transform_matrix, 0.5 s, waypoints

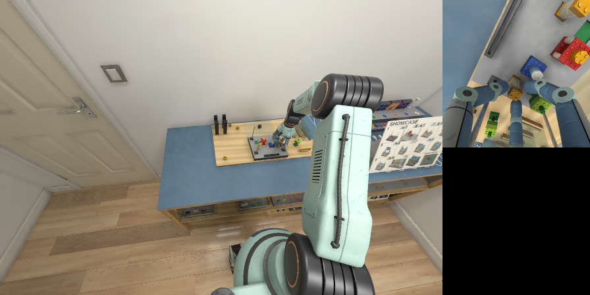R 548 -220 81, 3 -1 -100, 100 4 3, 26, tips 0 -21 146, 18 11 147, -19 11 147. Base. Head -7 53. Camera 42 200 764, 60 -8 -80, -13 -99 0
matrix: -0.037 0.999 0.027 0.548 0.999 0.037 -0.011 -0.220 -0.012 0.027 -1.000 0.081; gripper: 0.026; thumb: 0.000 -0.021 0.146; index: 0.018 0.011 0.147; middle: -0.019 0.011 0.147
base: 0.000 0.000 0.000
head: -0.130 0.925

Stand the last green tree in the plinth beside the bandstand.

matrix: -0.036 0.999 0.014 0.549 0.999 0.036 -0.010 -0.230 -0.010 0.013 -1.000 0.171; gripper: 0.040; thumb: 0.000 -0.028 0.146; index: 0.024 0.014 0.147; middle: -0.025 0.014 0.147
